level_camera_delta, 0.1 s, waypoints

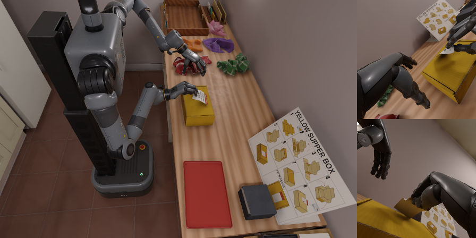R 133 773 816, 90 41 13, 42 -91 -2, 0, tips 16 39 123, 24 50 125, 6 52 124, -13 50 120. L 135 769 971, 17 97 -16, -92 22 31, 96, tips 17 13 122, 29 -106 123, 6 -107 125, -18 -107 121. Base. Camera 1743, 5 78 62, 100 -6 0

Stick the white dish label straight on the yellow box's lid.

R494510499499501502500t502506498i500495498m500498499r500499501 L500500500t500500500i500501500m500500500r500501500 B501500500
